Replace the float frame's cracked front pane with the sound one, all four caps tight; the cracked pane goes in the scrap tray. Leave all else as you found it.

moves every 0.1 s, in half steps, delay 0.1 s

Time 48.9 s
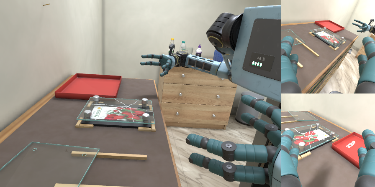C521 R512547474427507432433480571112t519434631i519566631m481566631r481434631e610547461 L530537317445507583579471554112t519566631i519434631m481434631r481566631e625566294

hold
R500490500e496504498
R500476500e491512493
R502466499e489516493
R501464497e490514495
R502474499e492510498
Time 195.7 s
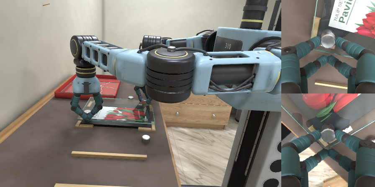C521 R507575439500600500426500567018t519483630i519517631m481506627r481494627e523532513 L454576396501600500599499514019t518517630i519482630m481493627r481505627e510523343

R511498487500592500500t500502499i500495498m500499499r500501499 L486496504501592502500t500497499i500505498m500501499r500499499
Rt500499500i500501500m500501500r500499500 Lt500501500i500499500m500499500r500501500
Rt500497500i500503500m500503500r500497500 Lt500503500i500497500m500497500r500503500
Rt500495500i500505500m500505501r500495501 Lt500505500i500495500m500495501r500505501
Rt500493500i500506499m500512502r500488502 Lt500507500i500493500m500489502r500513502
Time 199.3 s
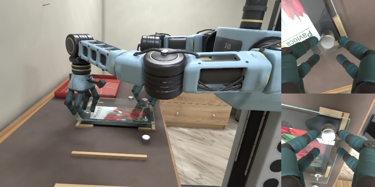C521 R505575431500600500595500532030t519477631i519523631m481523631r481477631e518526506 L449575402500600500464500407030t519523631i519476631m481477631r481523631e510526355

R514500508500406500500t500504500i500495500m500496500r500505500 L501498486500408500500t500496500i500504500m500505500r500495500
R507500503500460500500t500504500m500496500 L503498493500460500500t500496500i500504500
R495498496500534500500i500499500 L503500505500534500500i500504500
R488498491500592500500i500494498m500496499r500505498 L504500514500592500500t500499500i500503499m500504499r500497499
R483498491500628500500t500506498i500487495m500490497r500511496e495502491 L507500519501628502500t500495498i500510496m500511496r500490496
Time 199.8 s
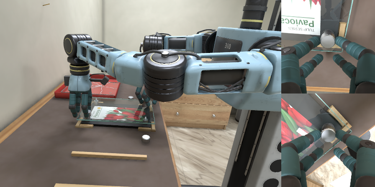C521 R506575432500600500577500564022t519481631i519520632m481518631r481483631e518526507 L449575401500600500499500400022t519519631i519480631m481483631r481517631e510527354

R481500492500640500500t500510496i500479491m500484493r500517492e495500491 L511498519501638502500t500490496i500518493m500517493r500484493
R481498495500642500500 L516498516501640502500t500489495i500518493m500516492r500484493
R478498499500642500500t500512496i500478492m500489495r500512495 L520498514498642501500t500488496i500519493m500512495r500488495
R480498505501640502500r500508497 L522496510498642501500
R482498509501640502500i500479492 L524496504500642500500
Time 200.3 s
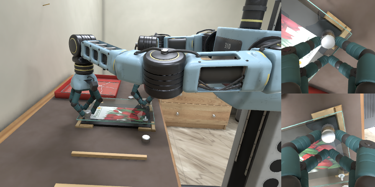C521 R502576432501600500593499463018t519483630i519517631m481507627r481495626e518527506 L451576405500600500412500452019t519517630i519483630m481495627r481506627e510526355

R485498514501642502500 L525496499500642500500
R489498516500642500500e507502512 L525498495500642500500
R492498519500642500500t500511496i500481492m500494498r500506498 L523498491500640500500
R496498521501642502500t500510496i500482493m500495498r500505498 L520498486500640500500
R502498522501642502500i500483493r500504498 L517496483500640500500
